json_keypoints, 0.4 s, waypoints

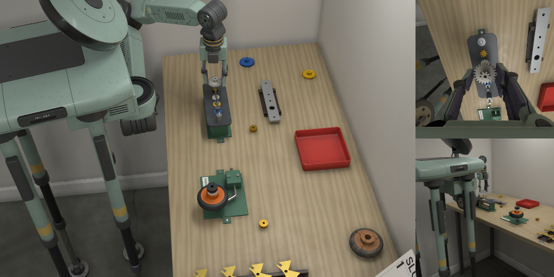R 504 73 158, 0 1 -100, 94 -34 0, 45. Base. Camera 122 -1267 1337, 17 67 -72, 96 -29 -4
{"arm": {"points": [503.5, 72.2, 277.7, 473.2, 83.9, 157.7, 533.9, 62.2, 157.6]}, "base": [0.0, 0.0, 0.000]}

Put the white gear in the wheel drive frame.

{"arm": {"points": [503.6, 73.2, 256.8, 477.4, 82.8, 136.8, 529.8, 64.1, 136.8]}, "base": [0.1, 0.1, 0.000]}
